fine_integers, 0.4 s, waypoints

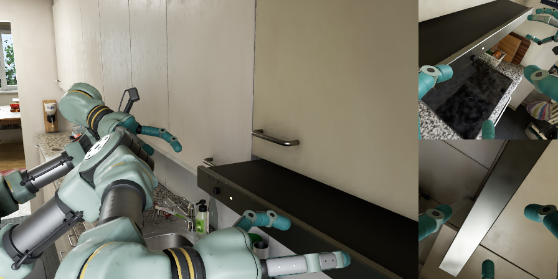R 452 -606 1499, 99 -1 -16, 16 0 99, 97, tips 0 -56 146, 49 28 146, -49 28 147. L 408 -218 1534, 46 -79 -42, -53 -62 58, 96, tips 0 56 147, 49 -28 147, -49 -28 147. Camera 154 -924 1747, 46 86 -22, 88 -47 0
45201,-60585,149862,13276,13233,11227,9701,0,-5645,14635,4913,2812,14632,-4901,2801,14657,40784,-21800,153447,20858,-3691,8755,9617,0,5586,14702,4868,-2817,14687,-4864,-2805,14656

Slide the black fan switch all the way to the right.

41026,-61577,150845,14931,14864,9953,9663,0,-5652,14613,4902,2855,14621,-4913,2811,14648,39267,-20233,153371,20921,-3710,8695,9627,0,5605,14700,4905,-2829,14686,-4782,-2746,14727
